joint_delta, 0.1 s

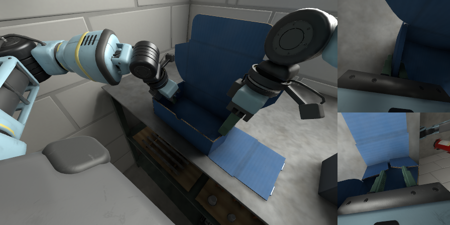R joints 148 6 -103 83 124 -77 169, 482 58 78, -10 17 -98, -99 12 12, 44. L joints 136 65 -99 122 72 -71 52, 538 284 20, 48 -6 -87, -16 -99 -1, 12. Torso joints 296. Base. Head 37 44. Camera 210 48 341, 57 43 -70, 61 -80 0

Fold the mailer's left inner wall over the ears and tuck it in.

R493495497492502497496500 L485508491502478522500499 B500500500
